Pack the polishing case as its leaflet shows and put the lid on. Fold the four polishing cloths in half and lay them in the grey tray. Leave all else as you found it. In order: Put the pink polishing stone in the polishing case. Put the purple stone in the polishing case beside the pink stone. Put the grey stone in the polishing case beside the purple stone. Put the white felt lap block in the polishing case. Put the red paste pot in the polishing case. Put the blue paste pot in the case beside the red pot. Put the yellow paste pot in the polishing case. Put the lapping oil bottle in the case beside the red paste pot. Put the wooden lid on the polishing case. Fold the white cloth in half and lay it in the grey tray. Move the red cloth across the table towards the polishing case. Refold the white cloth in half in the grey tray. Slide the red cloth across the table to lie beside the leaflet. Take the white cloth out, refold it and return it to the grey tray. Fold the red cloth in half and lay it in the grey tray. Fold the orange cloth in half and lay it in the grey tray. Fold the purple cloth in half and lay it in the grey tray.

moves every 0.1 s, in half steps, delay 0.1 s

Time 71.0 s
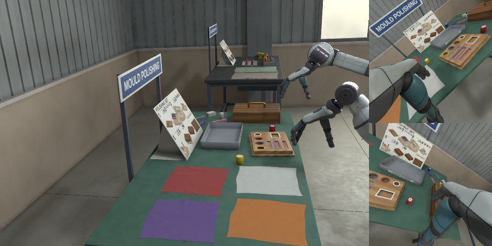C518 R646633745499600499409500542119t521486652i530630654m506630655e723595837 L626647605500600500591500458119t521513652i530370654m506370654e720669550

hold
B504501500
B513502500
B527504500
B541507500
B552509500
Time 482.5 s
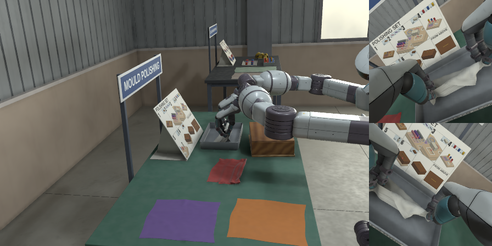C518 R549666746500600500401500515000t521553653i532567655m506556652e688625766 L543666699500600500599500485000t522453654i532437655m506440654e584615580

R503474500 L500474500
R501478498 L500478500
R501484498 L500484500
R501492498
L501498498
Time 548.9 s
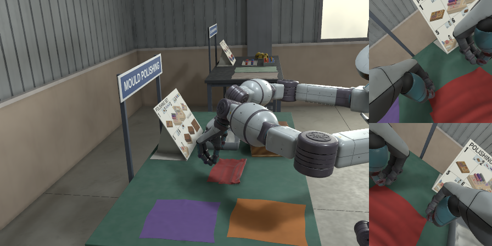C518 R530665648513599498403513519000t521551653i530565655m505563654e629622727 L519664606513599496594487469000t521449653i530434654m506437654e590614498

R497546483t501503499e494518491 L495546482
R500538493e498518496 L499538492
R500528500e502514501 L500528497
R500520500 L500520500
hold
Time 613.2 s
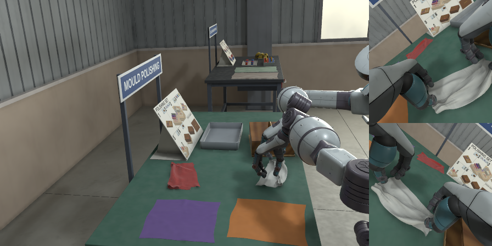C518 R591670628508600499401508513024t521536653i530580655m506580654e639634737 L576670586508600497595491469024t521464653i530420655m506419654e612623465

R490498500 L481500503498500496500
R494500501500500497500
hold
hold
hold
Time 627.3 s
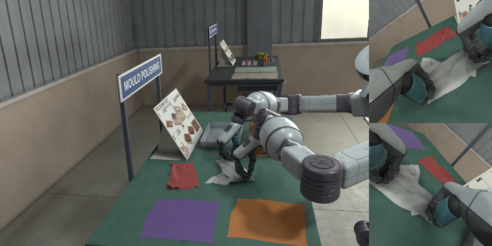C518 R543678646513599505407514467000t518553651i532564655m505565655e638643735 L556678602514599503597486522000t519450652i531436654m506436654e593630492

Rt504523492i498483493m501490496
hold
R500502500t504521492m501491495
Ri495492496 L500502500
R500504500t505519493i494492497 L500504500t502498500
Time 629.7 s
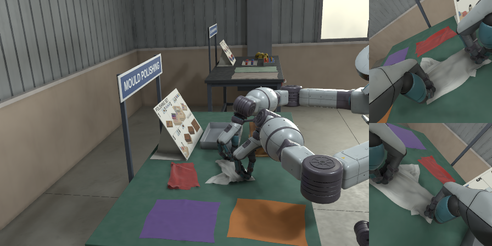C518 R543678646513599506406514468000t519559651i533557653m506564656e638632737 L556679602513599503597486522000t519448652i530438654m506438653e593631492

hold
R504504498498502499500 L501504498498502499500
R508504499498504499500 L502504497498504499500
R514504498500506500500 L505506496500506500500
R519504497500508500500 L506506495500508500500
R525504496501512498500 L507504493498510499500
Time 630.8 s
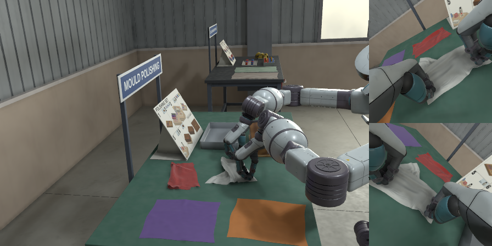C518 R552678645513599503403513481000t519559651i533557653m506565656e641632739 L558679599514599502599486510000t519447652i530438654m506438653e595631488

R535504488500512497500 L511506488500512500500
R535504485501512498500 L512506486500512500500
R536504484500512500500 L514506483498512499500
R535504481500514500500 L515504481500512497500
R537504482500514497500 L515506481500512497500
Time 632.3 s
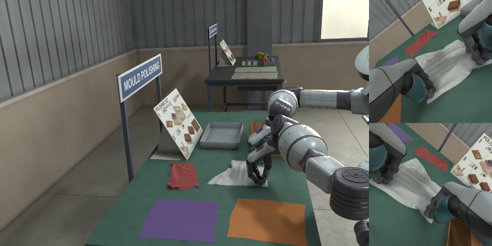C518 R577678633514599499402514511000t519560651i533557653m506565656e640634738 L569679588513599497597487480000t519447652i530438654m506438653e607631470

R529504486501508498500 L520504485500510497500
R522502489501506498500 L516506487501508498500
R517502490 L511506491
R509502494498502499500 L507504493498502499500
L505504496498502499500
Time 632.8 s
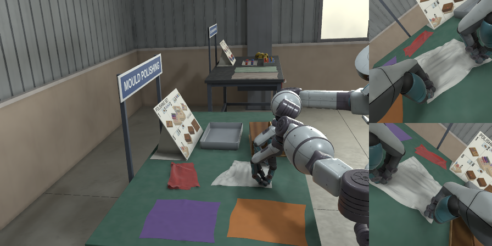C518 R583678630513599498402514516000t519560651i533557653m506565656e638635737 L573679585513599497596486474000t519447652i530438655m506438653e611631466

hold
hold
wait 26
R505504496 L504506498
R511504495500502500500 L508504496
R517502493 L513504495500504500500
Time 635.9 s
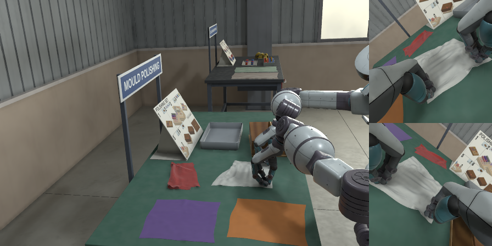C518 R583678630514599498402514517000t519560651i533557653m506565656e638635736 L573679585513599496595486473000t519447652i530438655m506438653e612631466

R524502490500504500500 L519504491
R529504486500504500500 L522504489498506499500
R535502485500506500500 L528504485498506499500
R540502484501506498500 L530504485498508499500
R541504483501508498500 L531504483500508500500
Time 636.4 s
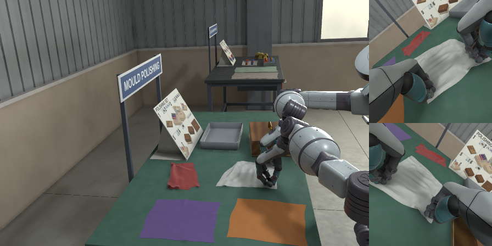C518 R590678627513599497403513520000t519560651i533557653m506565656e637636735 L578679582513599495594486469000t519447652i530438655m506438653e614631463

R541504483501508498500 L530504485501506498500
R541502483498506499500 L530504485500506497500
R541502483498506499500 L530504485498506499500
R540504484500506500500 L533504484498508499500
R540504484501506498500 L531504483
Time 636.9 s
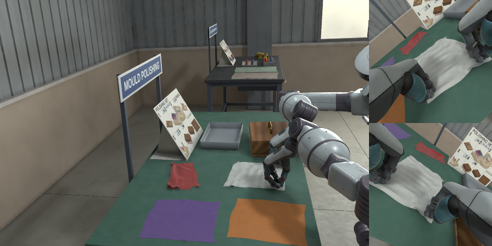C518 R600678623513599496404514526000t519560651i533557653m506565656e635637732 L585679579512599495592486464000t519447652i530438654m506438653e620631458

R541502483501506498500 L532504486501506498500
R539502483501506498500 L528504485500506500500
R532502486 L526504487498506499500
R525502488500504500500 L520504489498504499500
R519502491 L515504493
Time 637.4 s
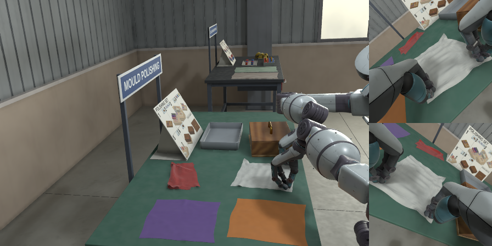C518 R609678620513599496406513530000t519560651i533557653m506565656e631639728 L592679575512599494590486460000t519447652i530438655m506438653e625630453

R512502494 L511504495
R505502496500500497500
hold
hold
hold
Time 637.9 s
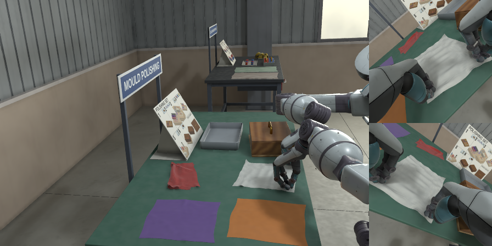C518 R611678619514599496406514531000t519560651i533557653m506565656e630640726 L593679575512599494590486459000t519447652i530438654m506438653e626630452

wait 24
R499494502t505515493i496490495m501490494e500484503 L500496500t505482493i499514494m501504498
R494486501t504501498i497500499m500502498e499464504 L496486502500502500500t504495497i499501498m500494500
R487474505500502503500t503479502i498519502m500513500e500440510 L488474504t503516501i500483501m500482502
R480468508t504472504i499532502m500523500e502428511 L480468508500500503500t503526502i501473500m500475502
R469468513501502506500t505472504i500527502m500519500e507422515 L470472511502498504500t502527502i500479501m500483500
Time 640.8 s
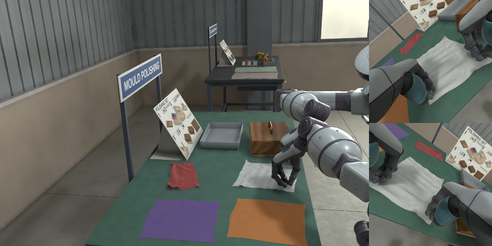C518 R609675619513599496406513532000t517553650i531565653m505573655e629633727 L592675575512599494590486458007t521454652i530429655m506426655e626629453

R460476516503502507500t502480501i499518500m500514499e510426514 L461478514504496508500t500515501i500485500m500488500
R455484520505502511500e512430514 L454484517505494511500i499494500m500494500
R452492520504504512500e514436512 L453490518504494512500m500496500
R452494520504504512500e511444508 L453496518504496512500
R452496520502504511500e511462508 L451498517505496511500
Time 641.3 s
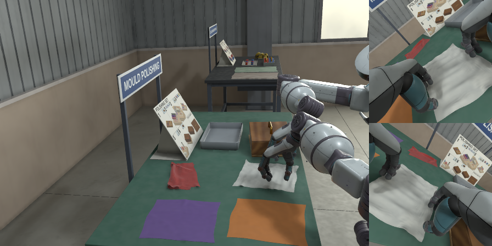C518 R598671623505600499406505534045t522526653i530591655m505591655e632615730 L581671579505600497592494462046t522475654i530409655m506409655e622629456

R459504517503502510500 L457506516504496508500
R462512515t500499500 L462512515503498507500
R473520510 L473518510
R480518508500500503500 L481516506500500503500
L490510503
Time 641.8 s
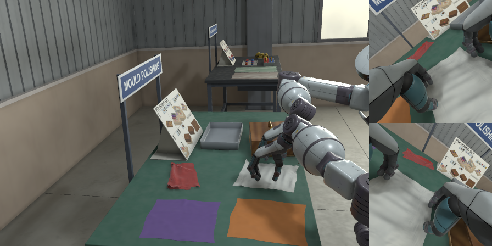C518 R589673627500600501407500536046t522525653i530591655m505592655e633612732 L572673583500600499593500463046t522475654i530409655m506409654e618631459

hold
hold
R500500500
hold
hold
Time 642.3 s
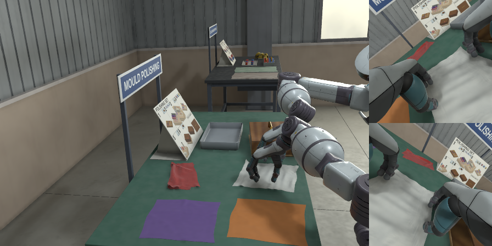C518 R588674628499600501407499536046t522525653i530591655m505592655e633613732 L571674583499600500593500463046t522475654i530409655m506409654e618632460

hold
R500504500 L500506500
R500510500 L500510500
R500516497 L501516498
R500516497 L500516497
R500516497 L500516497
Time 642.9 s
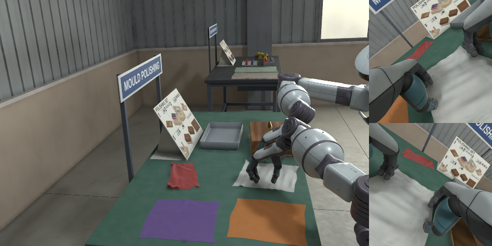C518 R588675628499600501407499536046t522525653i530591655m505592655e633614732 L571675583499600500593501463046t522475654i530409655m506409654e618633460

R498512499 L500512500
R498508499 L500508500
hold
hold
hold
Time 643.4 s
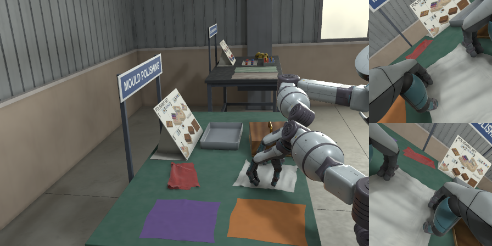C518 R588678627499600501407499536046t522525653i530591655m505592655e633616731 L571678582499600500593500463046t522475654i530409655m506409654e618634459

L500500500
R500504500 L500502500
R500506500 L500504500
R500506500 L500506500
R500504500 L500506500
L500508500
R500504500 L500506500
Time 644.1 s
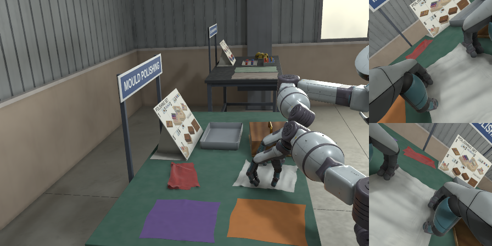C518 R588679627499600501407499536046t522525653i530591655m505592655e633617731 L571679582499600500593500463046t522475654i530409655m506409654e618634459

Lt500500499
R500506500
Li500500499
R500504500
R499504502500500500500
L499504502
Lt500498500i500501500m500501500
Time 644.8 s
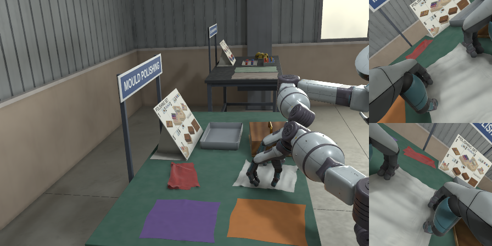C518 R588679627500600501407500536046t522525653i530591655m505592655e633617731 L571679582499600500593501463046t521475653i530409654m506409654e618634459

R500504500t499499501 Lt500493500i500504500m500502500
Lt501488498i500506499m500504499
Li500506499
Rt499498500 Lt501494499i500503500
R500506500 L500504500t500501501i500500501m500502500
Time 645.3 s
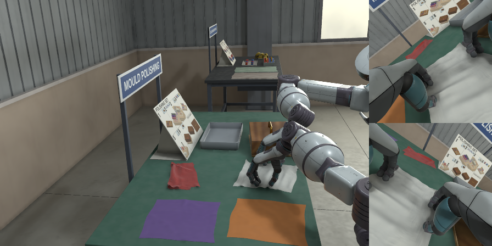C518 R588679627500600500407500536045t521525654i530591655m505592655e633617731 L571679583499600500593501463031t522465651i530415653m506412653e618634459

Lt499503502i500498501
L500506500m500501501
Rt500497500 Li500499501m500501501
hold
Lm500502500
Li501500500
Rt500502500i500497500m500496500 Lt500497499i500503499m500503499
Rt500504500i500495500m500495500 L501506498t500489498i500508498m500506499
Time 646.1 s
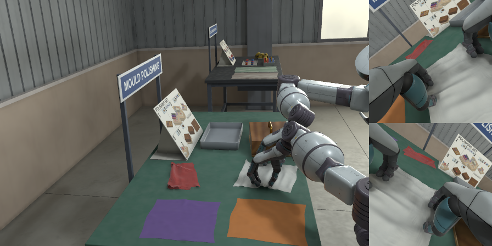C518 R588679627500600500407500536046t521525653i530591655m505592655e633617731 L571679583499600500593501463030t522465652i530415654m506415654e618634459

Rm500495500 Lt501481495i500513497m500508498
Rt500504500i500495500m500495500 Lt502481494i500512497m500507498
Rt500504500i500495500m500495500 Lt501487496i500509498m500506499
Rt500505500i500495500m500495500 L499504502i500505499
Rt500505500i500494500m500495500 Lt500495499i500505499m500504499
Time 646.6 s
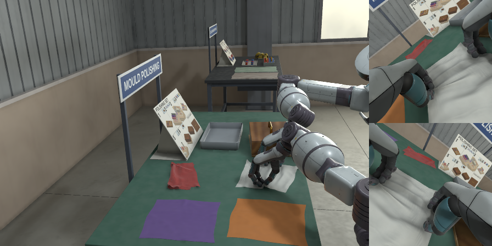C518 R588679627500600500407500536036t521528653i530585655m505583655e633617731 L571679583499600500593501463000t523447647i530429651m506424652e618635459

Rt500506500i500493500m500495500 L500504500t500494499i500506499m500504500
Rt500506500i500493500m500495500 L500506500m500504500
R500504500t500506500i500491499m500495500 Lt501493498i500508498m500504500
Rt500505500i500490499m500495500 Lt501492497i499509497m500504499
R500506500t500505500i500490499m500494500 L500506500t501491497m500504499
